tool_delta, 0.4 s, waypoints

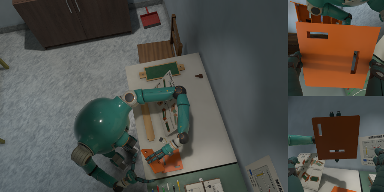R -82 1563 246, 77 -42 48, 53 -1 -85, 126, tips 0 -97 130, 12 95 133, -12 95 133. L -29 1509 277, -78 42 -47, 35 91 22, 126, tips 0 87 138, 12 -86 139, -12 -86 139. Base. Camera 1827, -5 90 43, 100 6 0

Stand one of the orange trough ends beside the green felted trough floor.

R499500511t500500500i500501499m500501499 L500500500t500475510i500522509m500522509 B500500500
